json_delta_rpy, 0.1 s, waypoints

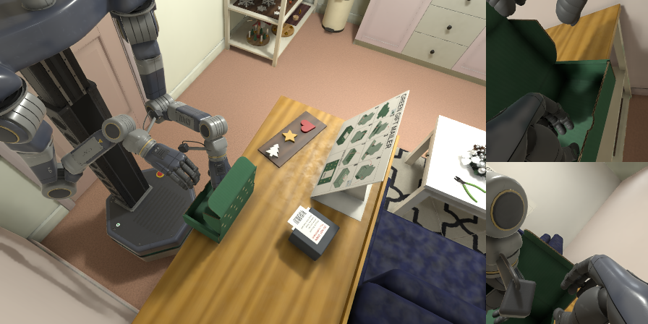R 412 -50 214, 50 1 -87, 87 0 50, 29, tips 15 25 124, 21 69 125, 4 69 125, -13 69 122, -28 72 109. L 449 21 55, -10 1 -100, -72 69 8, 20, tips 15 -30 124, 21 -65 125, 4 -65 125, -12 -65 121, -27 -67 110. Base. Camera 721 -342 933, -23 49 -84, 88 48 3

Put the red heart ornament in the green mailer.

{"right": {"position": {"x": -0.1, "y": 0.2, "z": -0.7}, "rotation": {"roll": 0.0, "pitch": 0.0, "yaw": -0.1}, "grip": 0.29, "thumb": {"thumb_x": 0.1, "thumb_y": 0.2, "thumb_z": 0.0}, "index": {"index_x": -1.1, "index_y": -1.4, "index_z": -0.3}, "middle": {"middle_x": -0.4, "middle_y": 0.2, "middle_z": -0.9}, "ring": {"ring_x": 0.0, "ring_y": 0.2, "ring_z": 0.0}, "little": {"little_x": 0.3, "little_y": 0.0, "little_z": 0.6}}, "left": {"position": {"x": -4.4, "y": -2.4, "z": 40.0}, "rotation": {"roll": -7.0, "pitch": -2.1, "yaw": 15.0}, "thumb": {"thumb_x": -0.2, "thumb_y": 0.1, "thumb_z": 0.0}, "index": {"index_x": -0.1, "index_y": 1.2, "index_z": 0.3}, "middle": {"middle_x": 0.1, "middle_y": 0.3, "middle_z": 0.1}, "ring": {"ring_x": 0.3, "ring_y": -0.4, "ring_z": 0.6}, "little": {"little_x": -1.8, "little_y": -0.1, "little_z": 0.0}}, "base": {"forward": 0.0, "left": -0.9, "turn_left": 0.0}}
